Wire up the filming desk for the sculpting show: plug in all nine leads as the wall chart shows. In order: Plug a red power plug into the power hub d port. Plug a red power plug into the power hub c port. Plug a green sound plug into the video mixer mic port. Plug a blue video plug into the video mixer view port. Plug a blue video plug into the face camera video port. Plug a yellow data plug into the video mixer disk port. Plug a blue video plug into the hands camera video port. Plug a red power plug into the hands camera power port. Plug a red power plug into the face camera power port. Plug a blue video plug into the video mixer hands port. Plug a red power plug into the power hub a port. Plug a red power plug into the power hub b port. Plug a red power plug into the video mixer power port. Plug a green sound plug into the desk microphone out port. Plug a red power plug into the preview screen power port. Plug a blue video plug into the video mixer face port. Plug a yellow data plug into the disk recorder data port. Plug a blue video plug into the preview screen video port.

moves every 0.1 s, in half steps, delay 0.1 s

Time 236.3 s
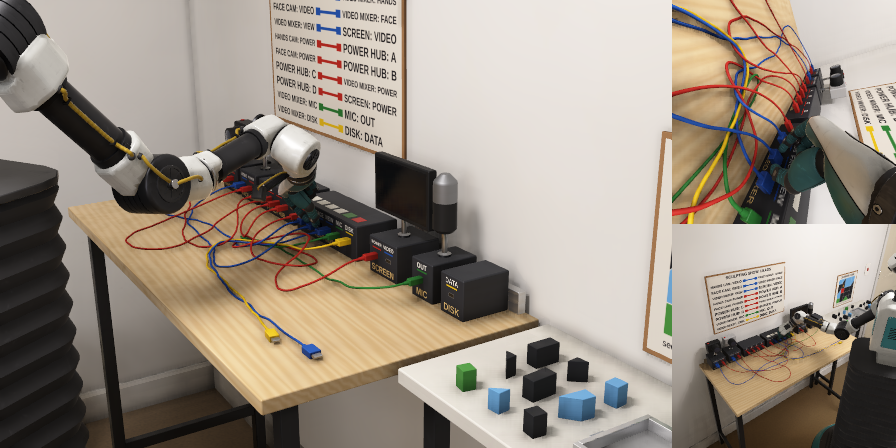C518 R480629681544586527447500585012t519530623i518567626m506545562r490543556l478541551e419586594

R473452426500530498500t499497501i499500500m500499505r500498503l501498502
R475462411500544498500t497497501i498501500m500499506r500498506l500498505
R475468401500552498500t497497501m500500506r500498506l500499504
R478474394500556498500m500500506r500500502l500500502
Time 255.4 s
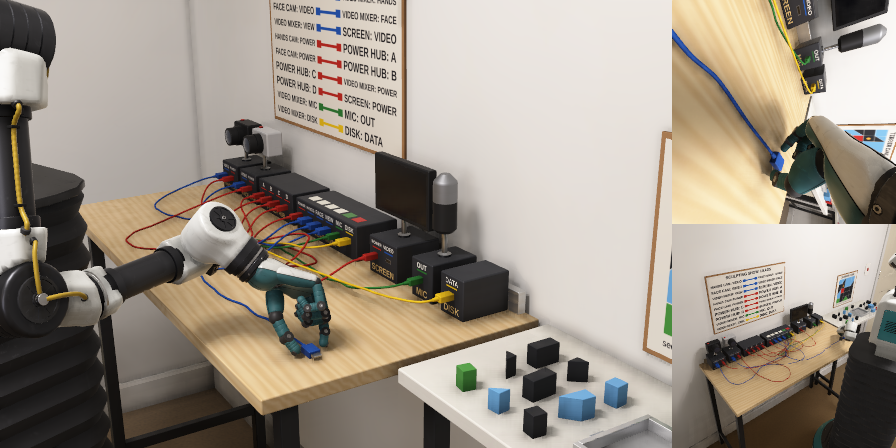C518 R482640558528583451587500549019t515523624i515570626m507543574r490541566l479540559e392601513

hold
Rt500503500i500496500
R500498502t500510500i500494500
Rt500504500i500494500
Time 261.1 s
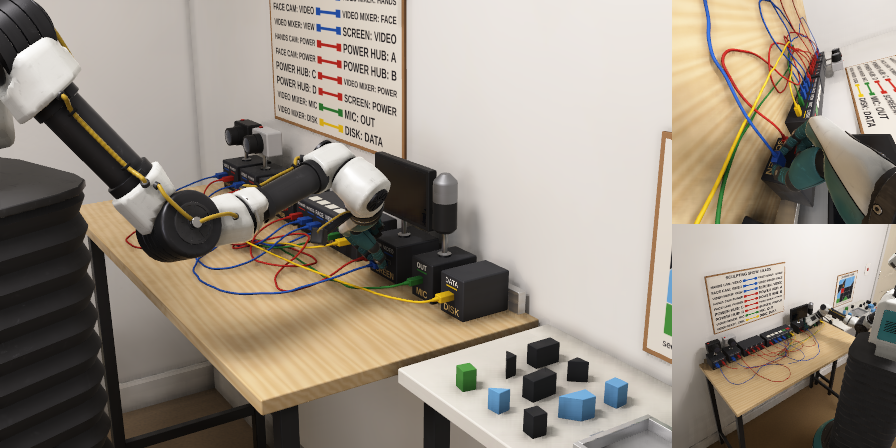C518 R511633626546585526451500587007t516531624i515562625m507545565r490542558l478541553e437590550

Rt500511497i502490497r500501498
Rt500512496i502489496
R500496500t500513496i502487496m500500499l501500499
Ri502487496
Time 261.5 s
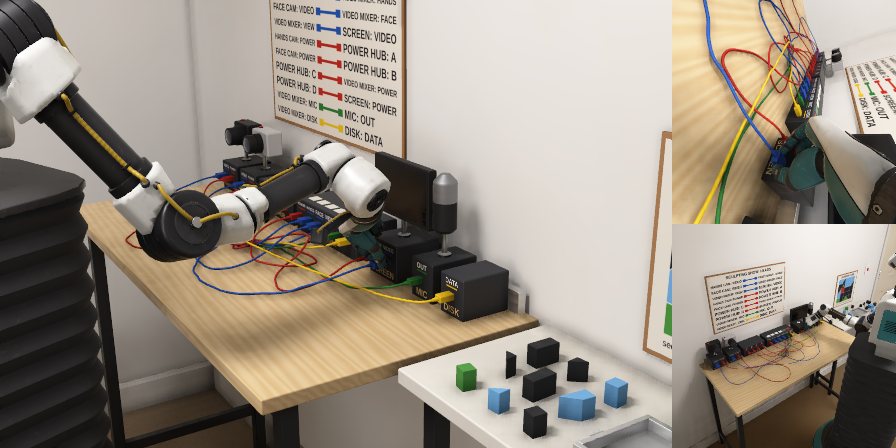C518 R511633626546585526451500587006t516532624i516562625m507545564r490543557l478542552e437590550

hold
R500496502500498500500t500516494i502483494
R504496501500494500500t501526490i504474489
R508496501500490500500t502528488i505472487
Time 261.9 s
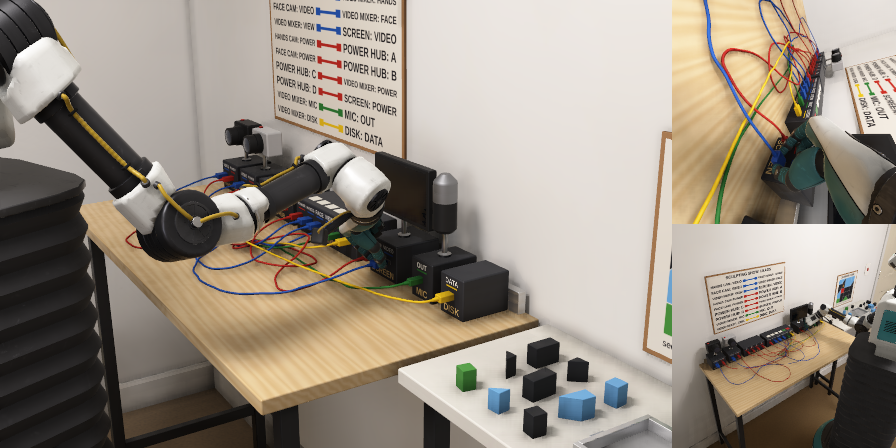C518 R511633626546585526450500587006t516532624i516562625m507545563r490543556l478542551e438590551

R511496502500490498500t502528488i505471487
R511496506500492498500
R512494508
R514496508
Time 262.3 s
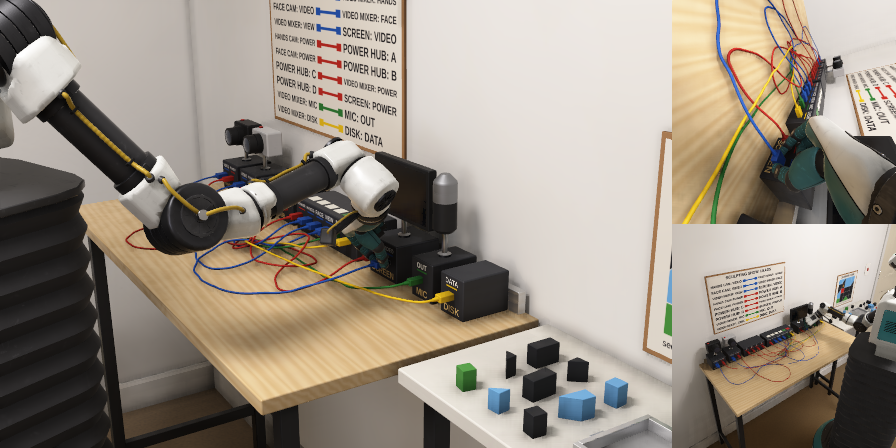C518 R512633627544585529444501583005t517533624i517562625m507545563r490543556l478542551e440587552

R516496509
R516498509
hold
hold
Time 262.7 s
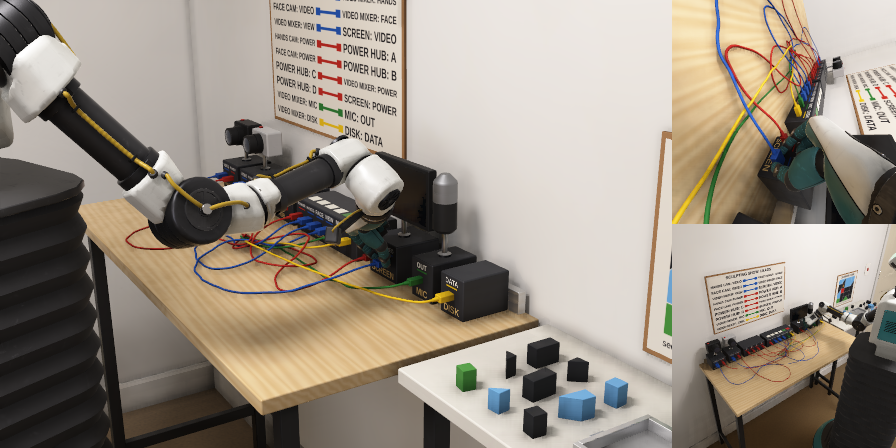C518 R513633627543585529444500583005t519534623i517562625m507545563r490543556l478542551e441586554

R504496501t498521492i502477491
R498496498t499507498i500492498
R498494498t501499500i501501500
R498490498t501497500i501503500
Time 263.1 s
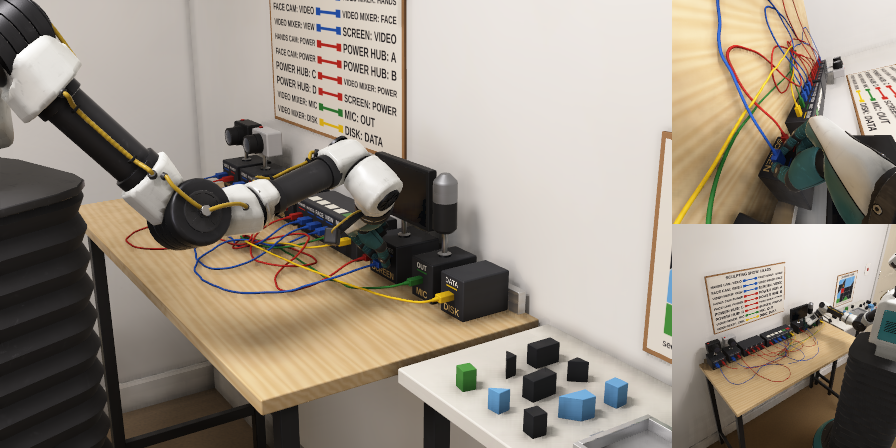C518 R513633627544585529444501583006t517533624i515563626m507545563r490543556l478542551e441587553

R489472494t501495500i501504500
R473450486t499486500i501512499m500499505r500498503l500498504
R453432476t498488501i500510500m500498507r500497504l500499503
R442418467t497492501i499506500m499499507r500498507l500500504
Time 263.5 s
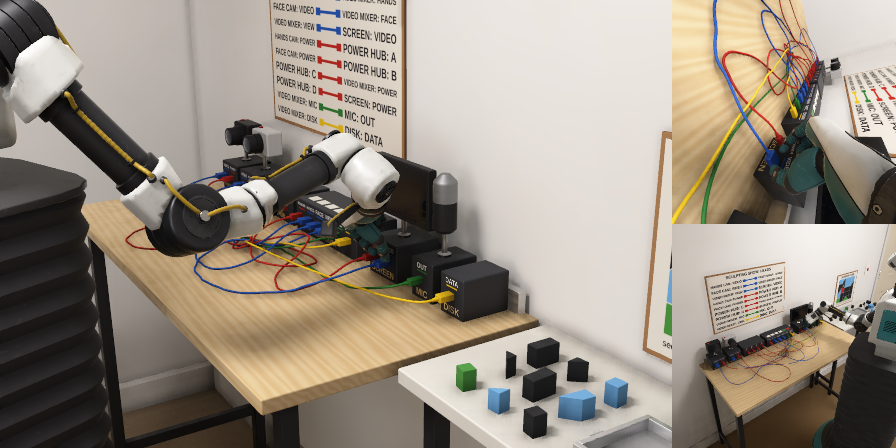C518 R511628626544585529444501583016t518526624i517569625m507544564r490542557l478541552e440588549

R435416463m499500506l501499504
R430418461r500500504l501499504
R424422460i499500500r500500502l501499503
R424426460500500502500m500500501r500500502l500500502
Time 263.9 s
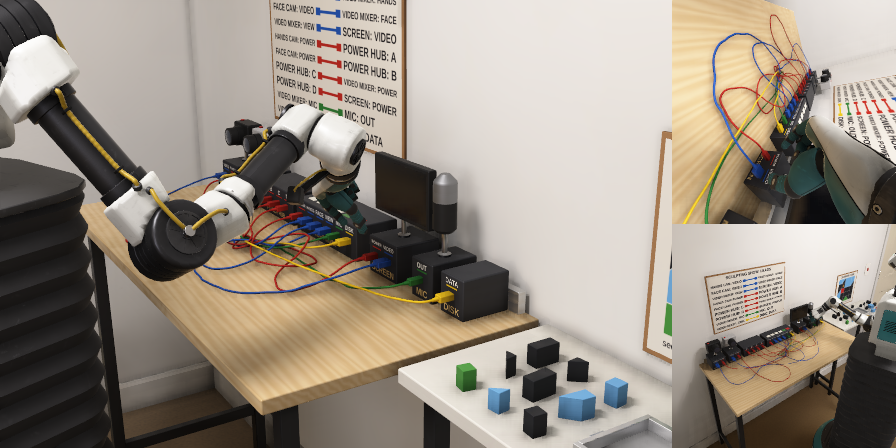C518 R498611618545585529444501583026t516518625i516575625m506543573r490540564l479539557e438589533

R429436464
R436444468l500500501
R447456475
R460466480
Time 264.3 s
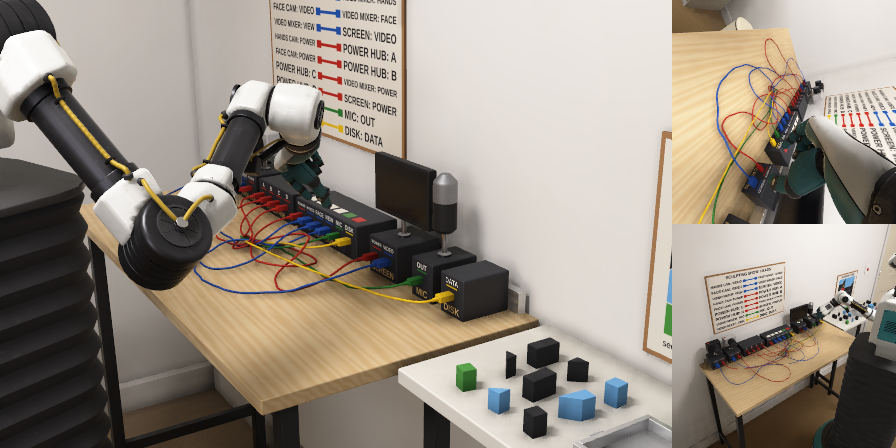C518 R483597610545585529445501583026t516518625i515576625m506543574r490540566l478539559e440582514

R476480490
hold
hold
hold
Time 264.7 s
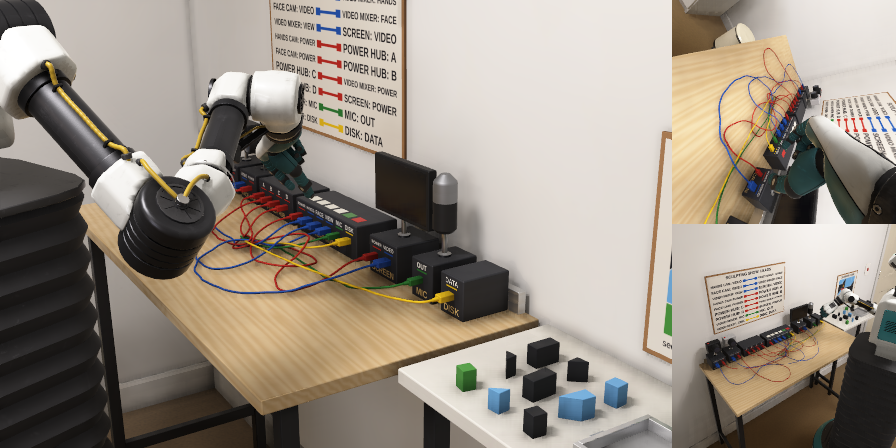C518 R478593607544585529444500583026t516518625i515576625m506543574r490540566l478539560e442575506

hold
hold
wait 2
R499498504
hold
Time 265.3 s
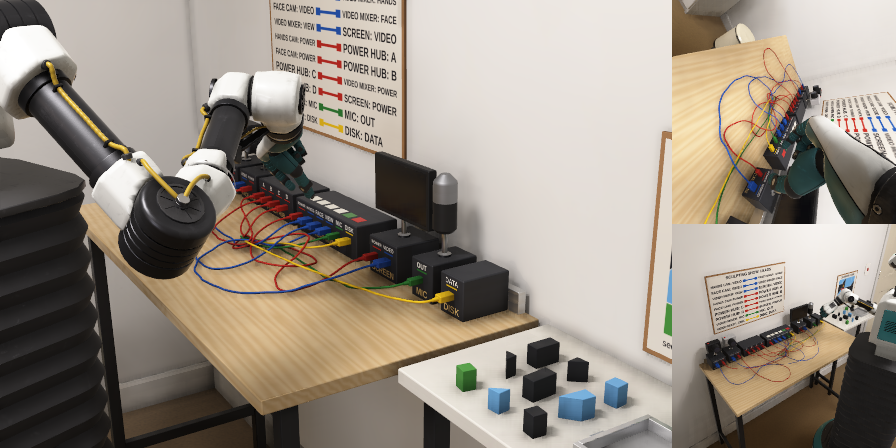C518 R478593607544585529444500583026t516518625i515576625m506543574r490540566l478539560e442575506

R497498505
hold
hold
R498498502
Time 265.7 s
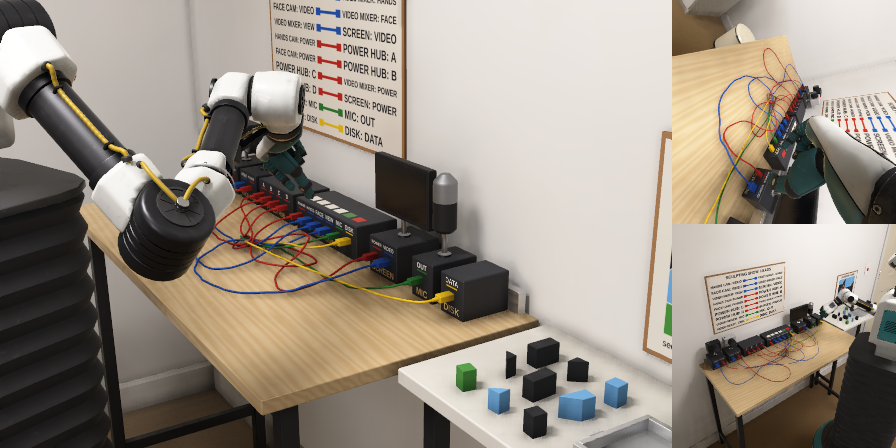C518 R478593607544585529444500583026t516518625i515576625m506543574r490540566l478539560e442576507

hold
hold
hold
hold
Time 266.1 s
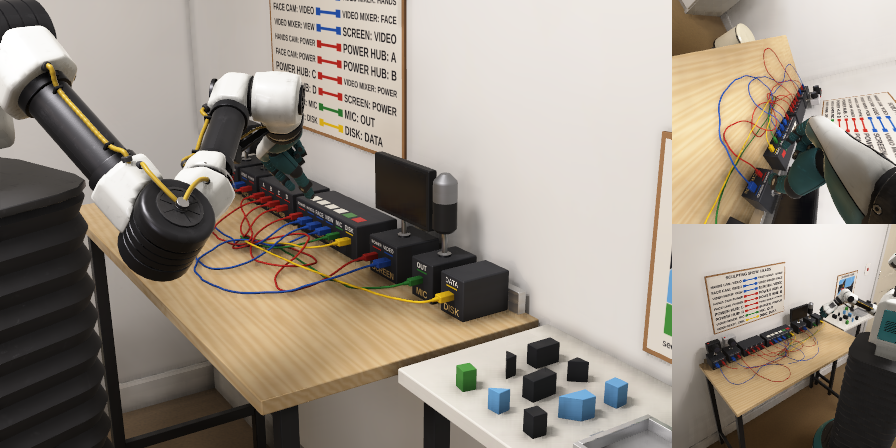C518 R478593607544585529444500583026t516518625i515576625m506543574r490540566l478539560e442576507

hold
hold
hold
hold
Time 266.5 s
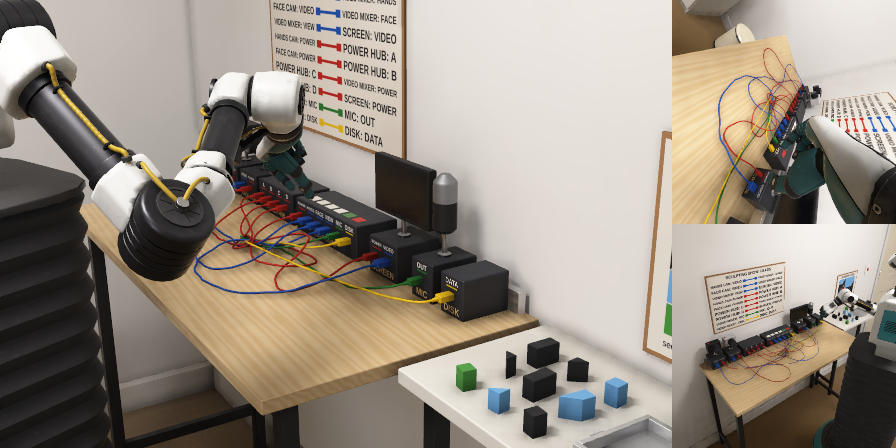C518 R478593607544585529444500583026t516518625i515576625m506543574r490540566l478539560e442576507

done
